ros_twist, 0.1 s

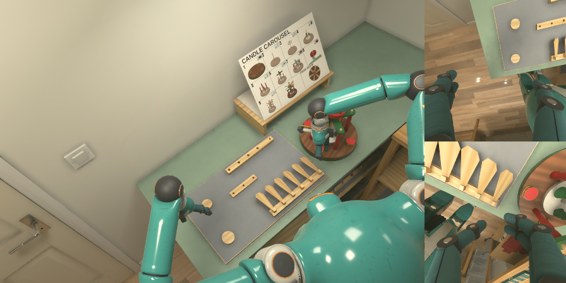R 374 -150 162, -19 -8 -98, 71 -70 -9, 30, tips 0 -24 146, 12 23 147, -12 23 146. L 270 418 314, 1 1 -100, 0 -100 -1, 126, tips 0 75 145, 12 -74 147, -12 -74 147. Base. Camera -156 355 1286, 57 -10 -82, -37 -92 -14

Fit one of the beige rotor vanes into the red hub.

right_twist: {linear: {x: -0.016, y: 0.003, z: -0.195}, angular: {x: 0.00, y: 0.00, z: 0.00}}
right_gripper: {position: 0.030}
right_thumb: {thumb_x: 0.000, thumb_y: 0.000, thumb_z: 0.000}
right_index: {index_x: 0.000, index_y: 0.000, index_z: 0.000}
right_middle: {middle_x: 0.000, middle_y: 0.000, middle_z: 0.000}
left_twist: {linear: {x: 0.000, y: 0.000, z: 0.000}, angular: {x: 0.00, y: 0.00, z: 0.00}}
left_gripper: {position: 0.126}
left_thumb: {thumb_x: 0.000, thumb_y: 0.000, thumb_z: 0.000}
left_index: {index_x: 0.000, index_y: 0.000, index_z: 0.000}
left_middle: {middle_x: 0.000, middle_y: 0.000, middle_z: 0.000}
cmd_vel: {linear: {x: 0.000, y: 0.000}, angular: {z: 0.00}}
